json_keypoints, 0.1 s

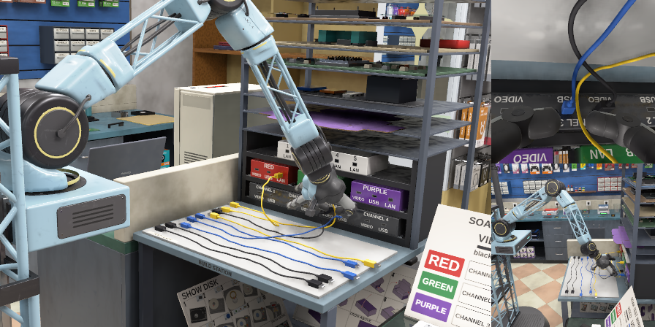R 898 -75 77, 67 19 -72, -18 98 9, 22, tips 0 -24 158, 30 123 159, 0 22 160, -30 125 157. Base. Camera -443 -998 579, 71 67 -23, 69 -72 3
{"arm": {"points": [817.2, -98.1, 162.9, 901.3, -95.8, 74.8, 893.8, -54.8, 78.6], "thumb": [0.0, -23.5, 157.5], "index": [30.3, 122.5, 159.0], "middle": [0.0, 21.6, 160.1], "ring": [-30.3, 125.1, 156.7]}, "base": [0.0, 0.0, 0.000]}

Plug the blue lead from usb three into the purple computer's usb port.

{"arm": {"points": [806.8, -99.3, 166.8, 890.9, -97.0, 78.7, 883.3, -55.9, 82.5], "thumb": [0.0, -23.6, 157.4], "index": [30.3, 125.3, 156.2], "middle": [0.0, 21.8, 160.0], "ring": [-30.3, 124.2, 156.7]}, "base": [0.2, 0.0, 0.000]}
